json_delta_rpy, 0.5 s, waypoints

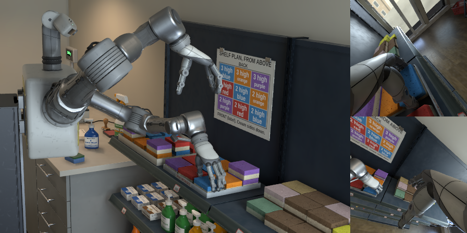R 465 -315 417, 0 0 -100, 100 0 0, 104, tips 9 -10 133, 25 112 135, 7 113 135, -11 113 131. L 579 -153 33, 9 -1 -100, -20 98 -3, 96, tips 10 5 134, 25 -106 135, 7 -108 135, -12 -108 131. Base. Camera -84 -1800 733, 30 92 -25, 95 -30 3

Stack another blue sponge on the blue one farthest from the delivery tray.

{"right": {"position": {"x": 0.2, "y": -0.1, "z": 0.0}}, "left": {"position": {"x": 0.7, "y": -0.7, "z": 15.5}, "grip": 1.00, "thumb": {"thumb_x": -1.1, "thumb_y": 6.4, "thumb_z": -1.0}, "index": {"index_x": 0.0, "index_y": -7.7, "index_z": -1.1}, "middle": {"middle_x": 0.1, "middle_y": -5.7, "middle_z": -1.1}, "ring": {"ring_x": 0.0, "ring_y": -6.5, "ring_z": 0.0}}}
